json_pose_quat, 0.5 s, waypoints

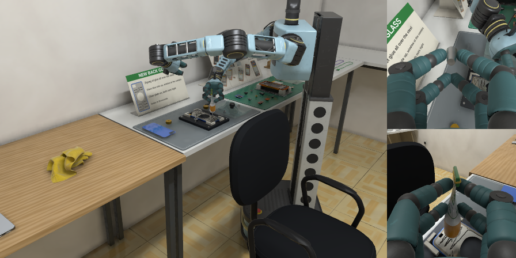R 392 212 128, 0 98 -17, 100 0 0, 0, tips 19 -5 130, 19 10 129, -19 15 129, -19 -12 130. L 553 172 240, -24 -84 -48, -94 33 -11, 10, tips 18 13 130, 19 -13 131, -19 -6 131, -19 5 131. Base. Camera 301 1733 685, 11 -90 -43, -99 -12 0
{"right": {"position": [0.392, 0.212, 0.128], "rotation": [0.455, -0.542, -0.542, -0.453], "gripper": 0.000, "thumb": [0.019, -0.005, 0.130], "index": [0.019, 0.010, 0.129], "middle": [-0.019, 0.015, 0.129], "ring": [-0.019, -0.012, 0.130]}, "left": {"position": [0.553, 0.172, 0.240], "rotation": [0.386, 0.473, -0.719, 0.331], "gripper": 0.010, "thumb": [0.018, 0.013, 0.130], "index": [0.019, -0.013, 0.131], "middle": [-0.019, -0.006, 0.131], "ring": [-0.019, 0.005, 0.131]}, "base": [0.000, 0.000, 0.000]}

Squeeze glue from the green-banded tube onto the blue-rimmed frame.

{"right": {"position": [0.395, 0.165, 0.161], "rotation": [0.287, -0.413, -0.704, -0.501], "thumb": [0.019, -0.003, 0.129], "index": [0.019, 0.005, 0.127], "middle": [-0.019, 0.006, 0.126], "ring": [-0.019, -0.003, 0.126]}, "left": {"gripper": 0.000, "thumb": [0.018, 0.007, 0.128], "index": [0.019, -0.003, 0.126], "middle": [-0.019, 0.006, 0.125], "ring": [-0.019, -0.007, 0.125]}}
